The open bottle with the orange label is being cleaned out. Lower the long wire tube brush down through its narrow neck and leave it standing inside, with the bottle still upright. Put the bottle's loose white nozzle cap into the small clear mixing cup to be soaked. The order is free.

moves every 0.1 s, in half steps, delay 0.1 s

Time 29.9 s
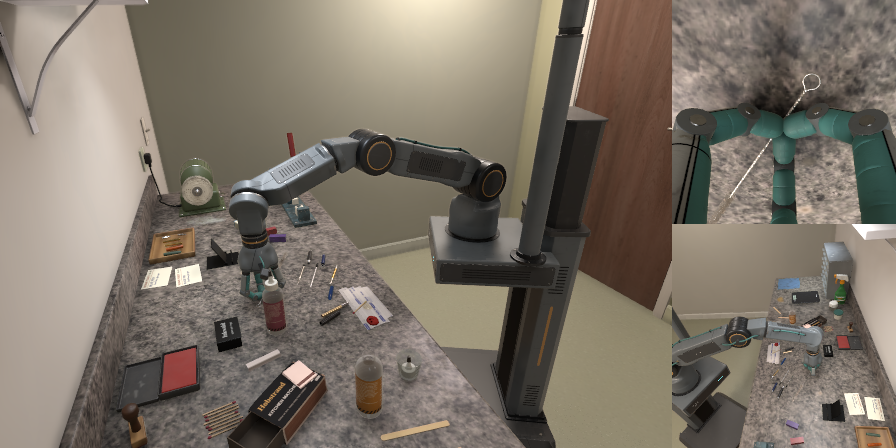C525 R452641456500600500401500515000t500491632i507504632m493504632e521561490

R501462502
R501454502
R501450502
R503456501
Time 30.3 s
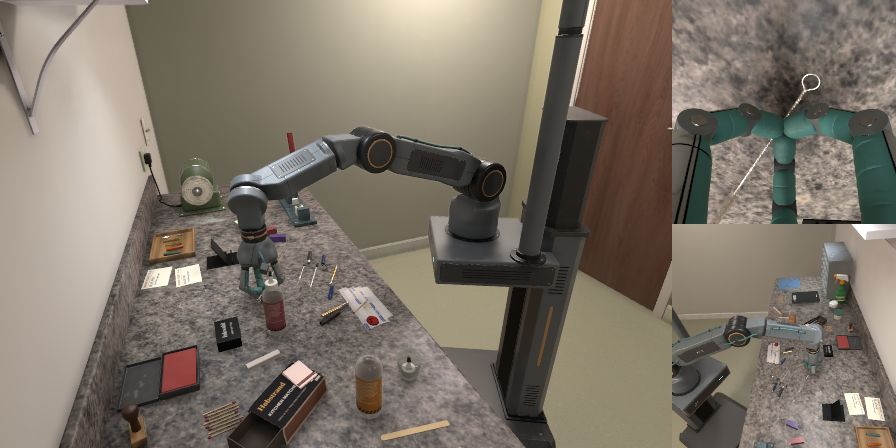C525 R452636456500600500401500515000t500492632i507504632m493504632e522559490

hold
hold
hold
R502496503
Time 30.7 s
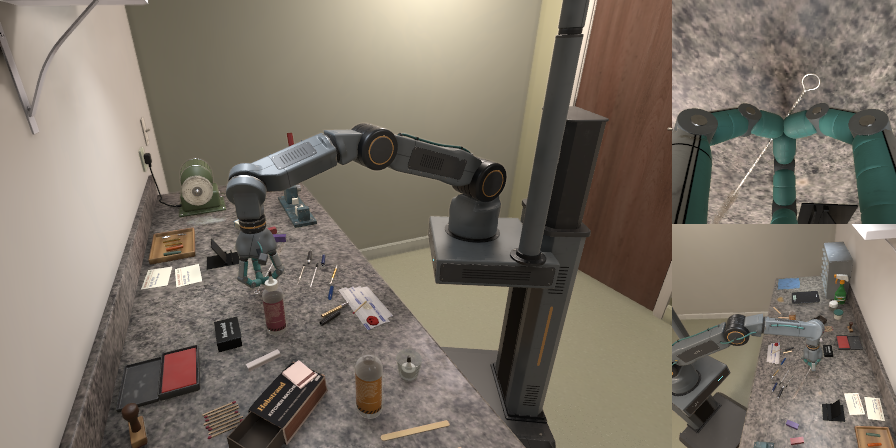C525 R452631456500600500401500515000t500492632i507504632m493504632e522558490

hold
R503494501
R507482496494500501500
R512466488488498503500
R520442479479498503500
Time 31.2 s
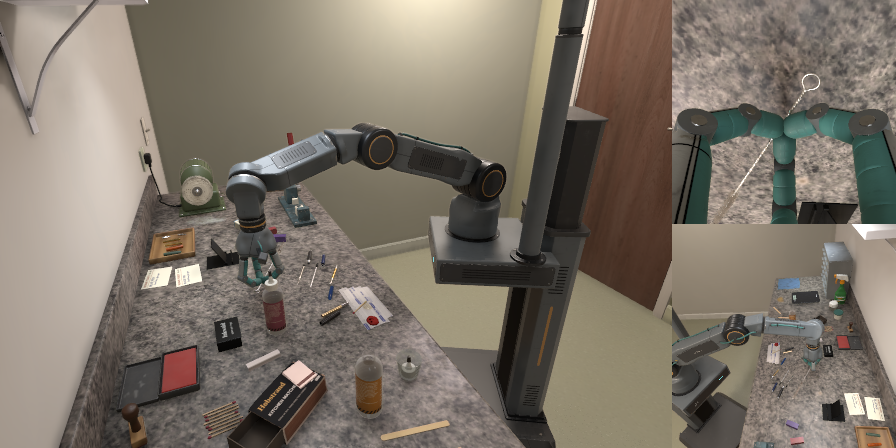C525 R452630456500600499401500515000t500492632i507504632m493504632e522557491

R527420468470496504500
R538402454463496503500
R547388442456494505500
R556384433455494506500
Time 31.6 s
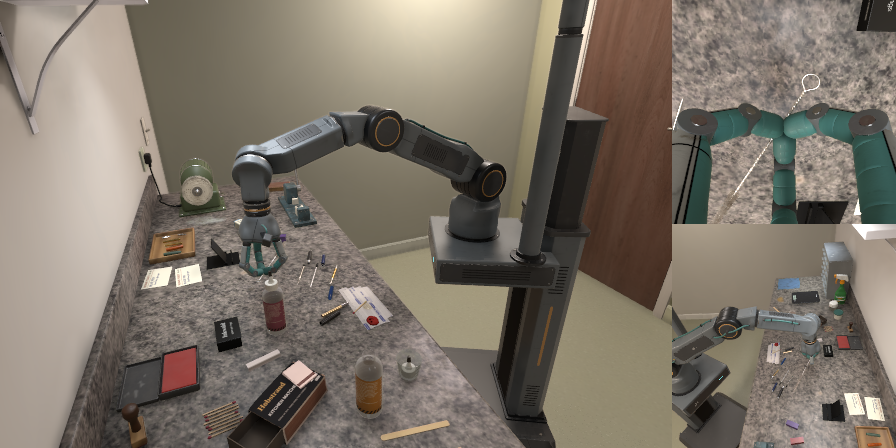C525 R456620450498599485401500514000t500492632i507504632m493504632e527545494

R559386426454496504500
R563390421454496504500
R564394419454496504500
R567398417455496503500
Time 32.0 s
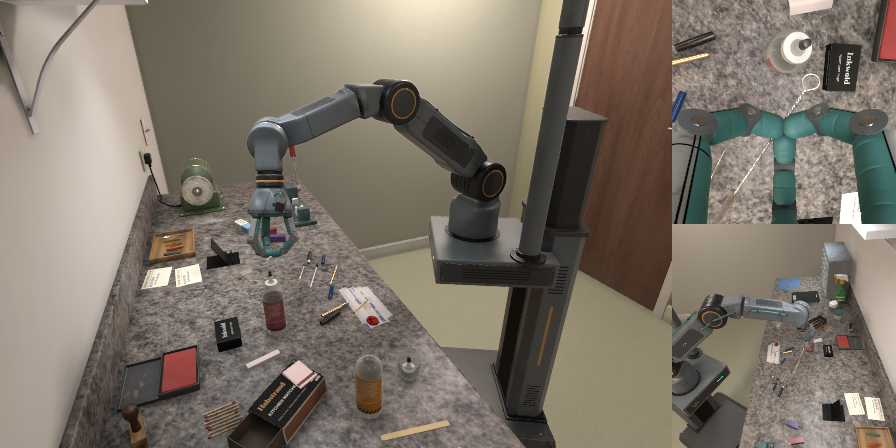C525 R464602438496592461401501511000t500492632i507504632m493504632e537531497

R568402414455496503500
R570408410455496503500
R571410407455494503500
R572414405454494501500
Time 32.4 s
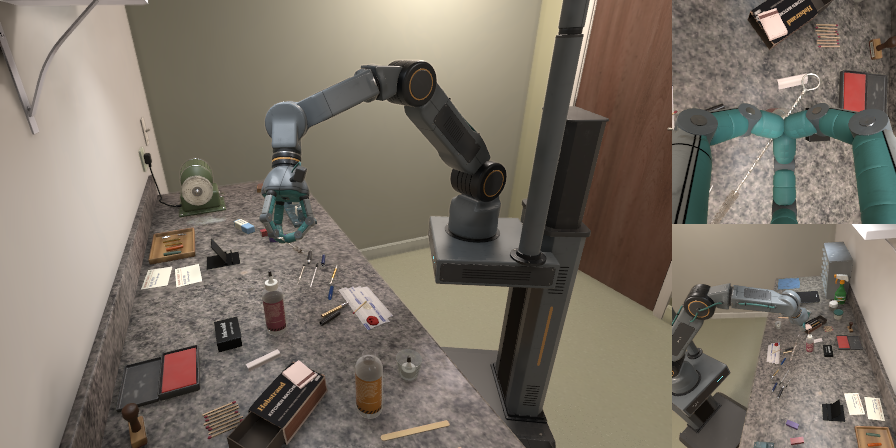C525 R475586423496580440400501508000t500492632i507504632m493504632e546522498

R573418404453494502500
R575424403453496502500
R576426400450496502500
R576432400450496502500
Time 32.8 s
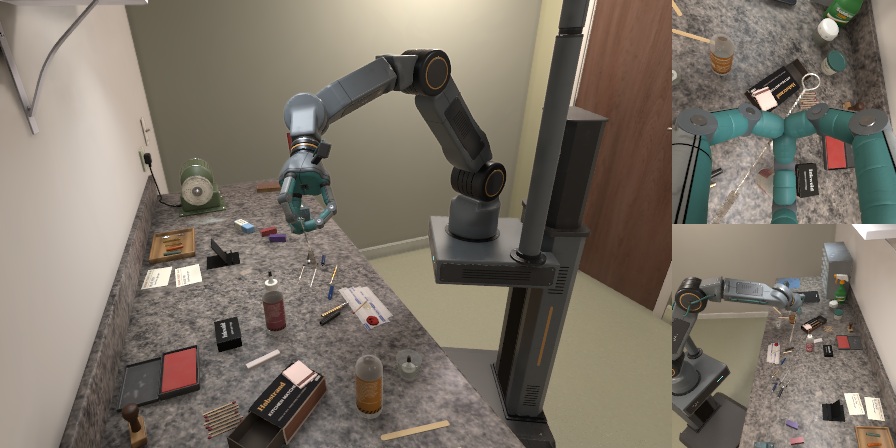C525 R487572406497562422400501505000t500492632i507504632m493504632e553517498

R572438402449496500500
R570446406449496500500
R566454410449496500500
R560462421450496502500
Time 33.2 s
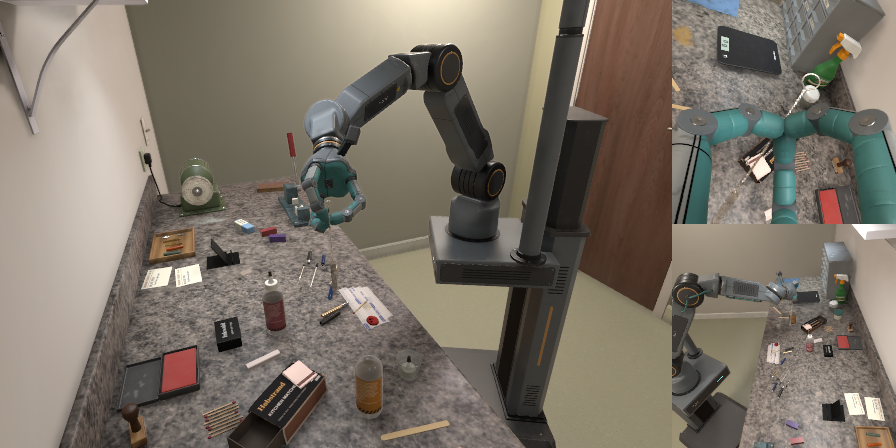C525 R499562389499539408400502502000t500492632i507504632m493504632e559515494

R550472431453496499500
R539480445458496499500
R532486456462496499500
R525492467469498499500
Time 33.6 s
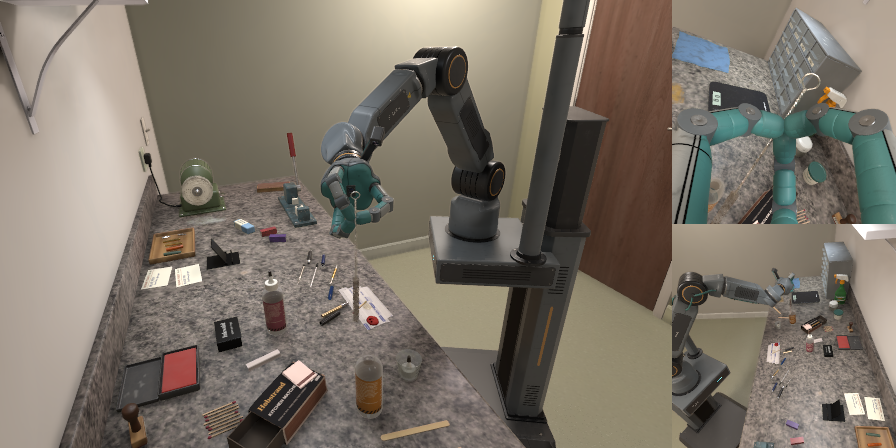C525 R507556377501514401400502499000t500492632i507504632m493504632e560517489

R519496477475498501500
R511496487484500500500
hold
hold
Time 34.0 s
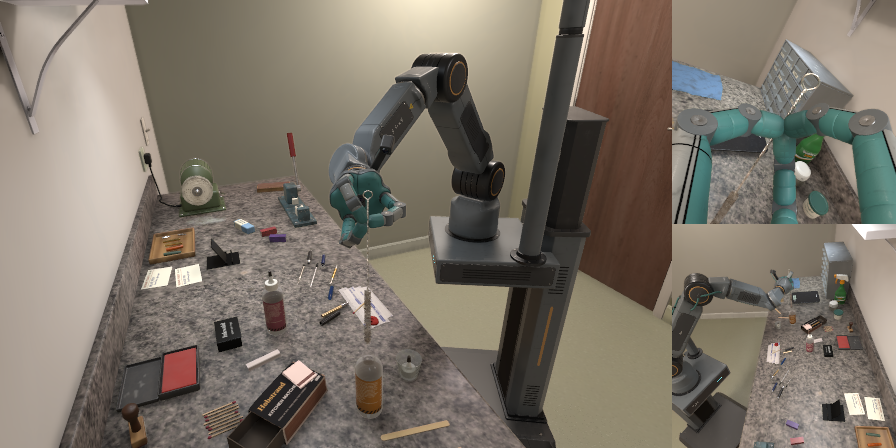C525 R511555372502500400400501498000t500492632i507504632m493504632e559520485

hold
hold
R503506501
R505516501
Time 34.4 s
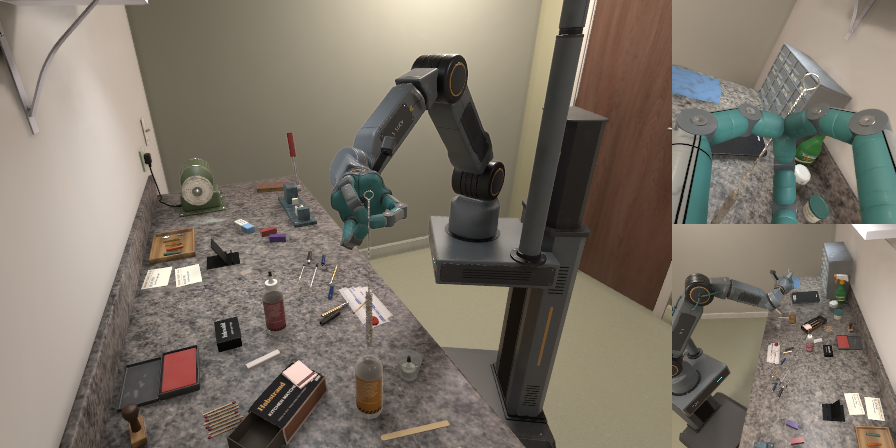C525 R511555372502498400400502498000t500492632i507504632m493504632e559520485

R505526501
R503532501
R501536502
R499540503
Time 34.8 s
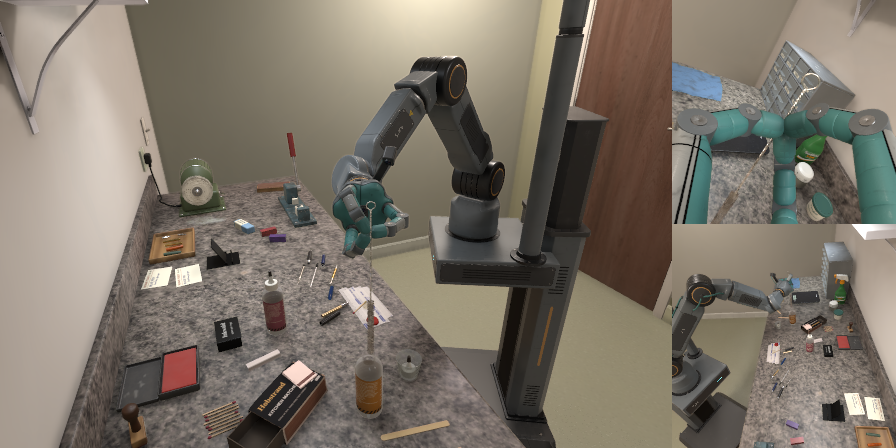C525 R511559371502498400400502498000t500492632i507504632m493504632e558521484

R499550503
R499560503
R501572502t500504498i494497496m506496496
R501580502
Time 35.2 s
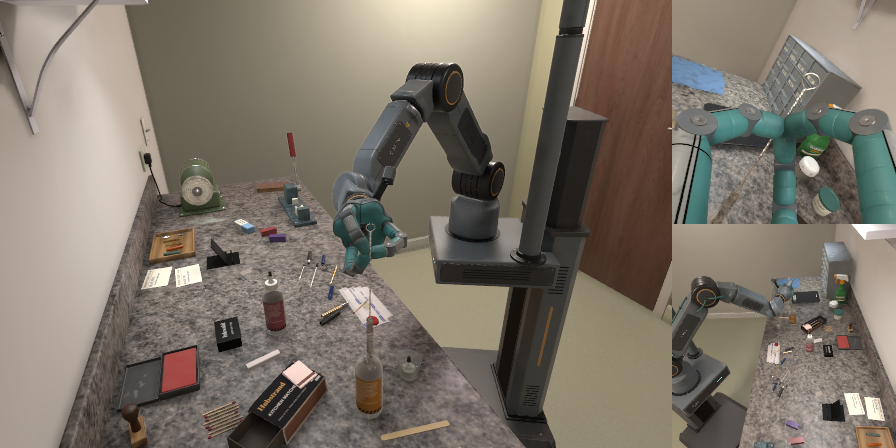C525 R511568371502498400400502498000t500492632i507504632m493504632e556524481

R501582502t500505497i493496495m507496495
R499578503
R498564501t500504498i494497496m505496496
R499550503t500503498i495497497m504497497
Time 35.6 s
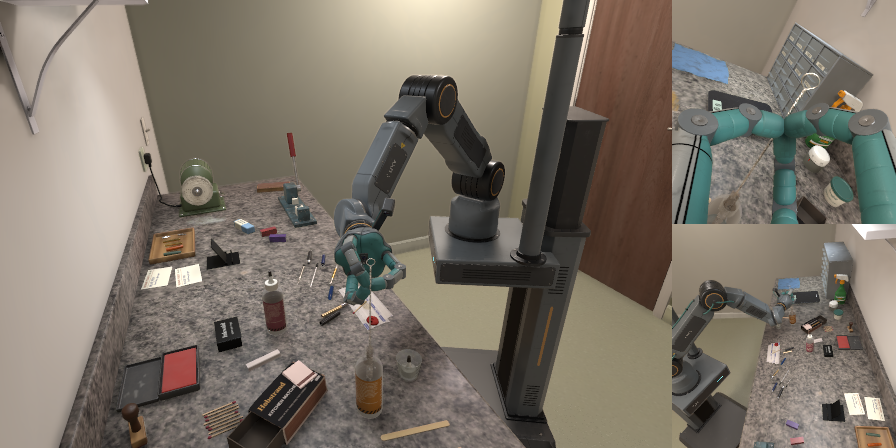C525 R511581371502498400400502498000t500492632i507504632m493505632e552530477

R501536502
R501522502
R501512502t500504498i494497496m505496496
Rt500505497i494496495m506496495
